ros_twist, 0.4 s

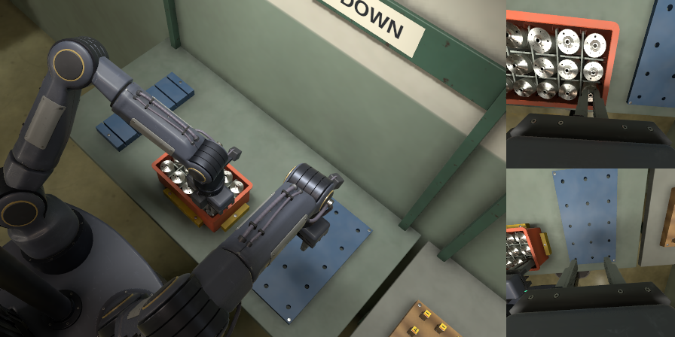R 416 -292 210, 0 0 -100, 0 -100 0, 50. L 374 -77 92, 0 0 -100, 0 -100 0, 8. Base. Camera 79 -458 1138, 37 32 -87, 69 -72 3

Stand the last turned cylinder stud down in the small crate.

right_twist: {linear: {x: 0.000, y: 0.000, z: 0.000}, angular: {x: 0.00, y: 0.00, z: 0.00}}
right_gripper: {position: 0.050}
left_twist: {linear: {x: 0.000, y: 0.000, z: 0.000}, angular: {x: 0.00, y: 0.00, z: 0.00}}
left_gripper: {position: 0.023}
cmd_vel: {linear: {x: 0.000, y: 0.000}, angular: {z: 0.000}}
